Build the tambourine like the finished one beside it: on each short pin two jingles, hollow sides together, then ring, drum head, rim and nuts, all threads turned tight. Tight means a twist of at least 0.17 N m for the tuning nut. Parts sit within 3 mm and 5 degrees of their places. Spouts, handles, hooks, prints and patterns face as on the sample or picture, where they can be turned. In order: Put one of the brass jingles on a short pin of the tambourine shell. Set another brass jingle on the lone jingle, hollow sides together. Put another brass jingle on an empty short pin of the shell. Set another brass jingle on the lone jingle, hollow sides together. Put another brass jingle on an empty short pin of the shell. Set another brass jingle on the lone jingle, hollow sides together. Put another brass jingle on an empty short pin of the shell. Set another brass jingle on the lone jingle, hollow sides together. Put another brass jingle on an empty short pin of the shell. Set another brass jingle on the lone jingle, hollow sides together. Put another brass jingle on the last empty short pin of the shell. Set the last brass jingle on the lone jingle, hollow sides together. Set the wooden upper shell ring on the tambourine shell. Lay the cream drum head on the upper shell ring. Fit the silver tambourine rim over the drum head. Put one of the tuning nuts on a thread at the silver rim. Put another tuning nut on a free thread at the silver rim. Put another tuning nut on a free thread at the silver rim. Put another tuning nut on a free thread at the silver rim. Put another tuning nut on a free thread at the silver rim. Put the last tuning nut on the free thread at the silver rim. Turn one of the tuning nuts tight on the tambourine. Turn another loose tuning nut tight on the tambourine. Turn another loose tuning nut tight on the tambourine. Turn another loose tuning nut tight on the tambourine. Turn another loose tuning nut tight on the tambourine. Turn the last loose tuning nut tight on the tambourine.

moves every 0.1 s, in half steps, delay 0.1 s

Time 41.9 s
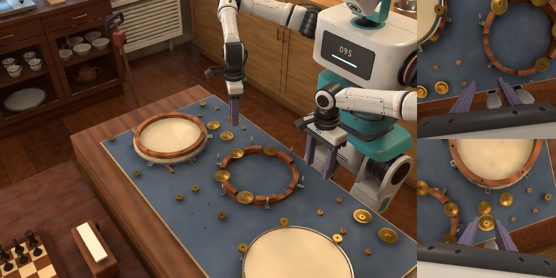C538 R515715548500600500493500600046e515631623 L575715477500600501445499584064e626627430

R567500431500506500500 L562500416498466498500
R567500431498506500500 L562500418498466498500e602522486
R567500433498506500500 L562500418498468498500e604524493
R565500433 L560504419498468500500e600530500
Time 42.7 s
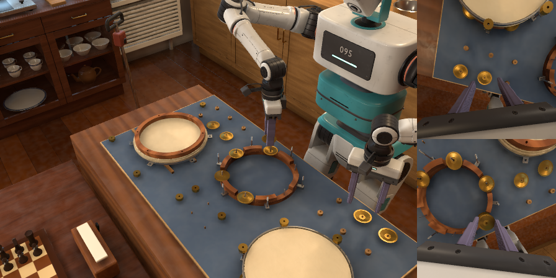C538 R542717520500600500501500600046e514627588 L599720445500600501414500552064e670639425

R503520497 L500522498e498518498
Le498502500
L500500500
hold
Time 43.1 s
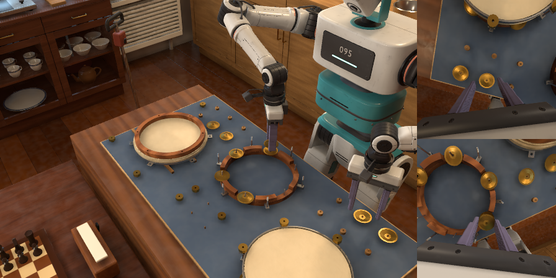C538 R543720520500600500502500600046e514629585 L599724445500600500414500551064e670642425

hold
hold
R500508502 L498508500500498500500
R500516502500498502500 L498516502
R500518500e502500492 L498520502
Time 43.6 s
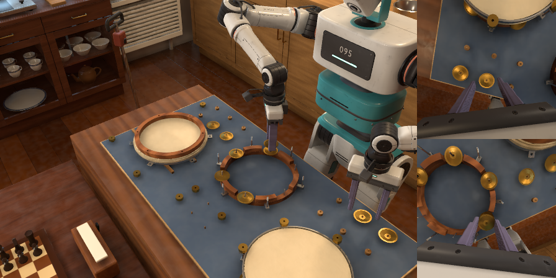C538 R543720520500600500502500600046e514630585 L599724445500600500414500551064e670641425

R500518498500500500500 L498518500
R500520500 L500516500
R500522500 L500512500
R500514500 L500508500
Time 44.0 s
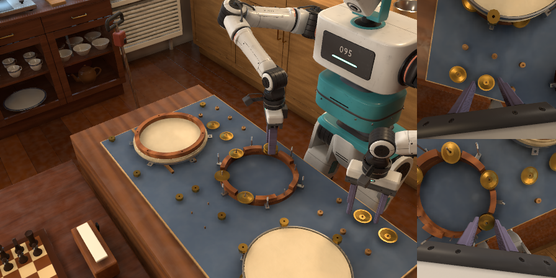C538 R542725520500600500501500600046e514631584 L599728445500600500414500551064e668642425

hold
hold
R500500500500500500512 L500498500500500500480
hold
hold
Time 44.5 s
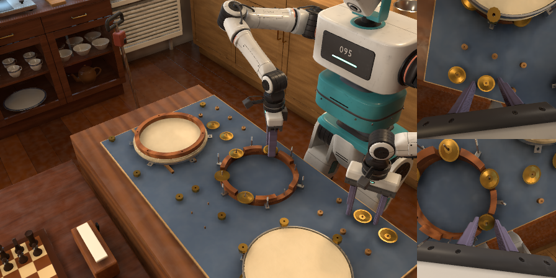C538 R542726520500600500501500600046e514632584 L599729445500600500414500551064e668642425

hold
hold
hold
R500496500 L500496500
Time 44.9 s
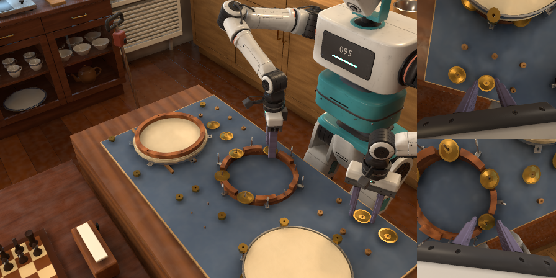C538 R542726520500600500501500600058e514632584 L599729445500600500414500551046e668642425

R500472500 L500474502500500500497
R495446505500498500500 L496448507
R471442526500492500500 L480434524500498500500
R448458550500484500506 L463436547500496500500
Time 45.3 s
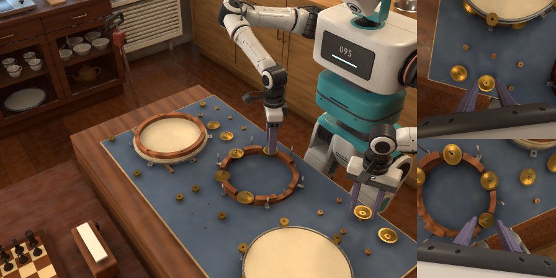C538 R542720520500600500500500600058e514629586 L599723446500600500414500551046e669641425

R428478564500478500500 L448460566500494500500e421458496
R420494570500476500500 L439486578500492500500e400458500
R419500574502476500500 L436498582502492500500e390466508
R419500574502476500500 L436500582502492500500e390472516
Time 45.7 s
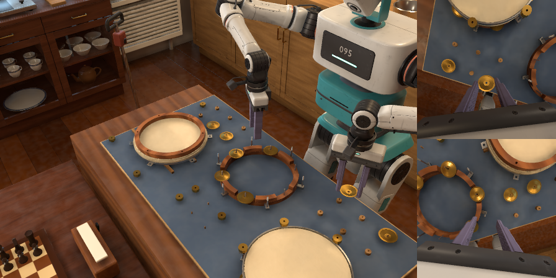C538 R528714533500600499486501599061e512629604 L588714458500600499412500547046e653633424

R419500574502474500500 L436500582502492500500
R420500572500474500500e514512573 L438500582502492500500
R420502572502476500500 L436500582502492500500
R422502570502476502500 L436500582500492502500
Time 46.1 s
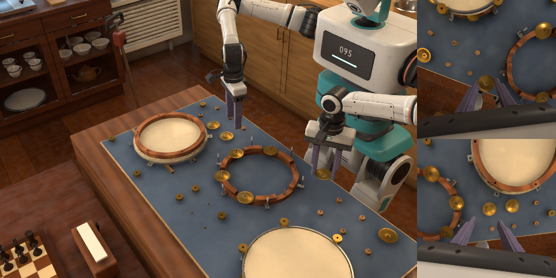C538 R510715548501600500467501595064e514632622 L574714476501600500409501541046e629628429

R430516564502478502500 L439506578500492502500
R443530553500482500500 L448512568502492502500e426498547
R464538531500488500500 L468524542
R485538511 L486530515
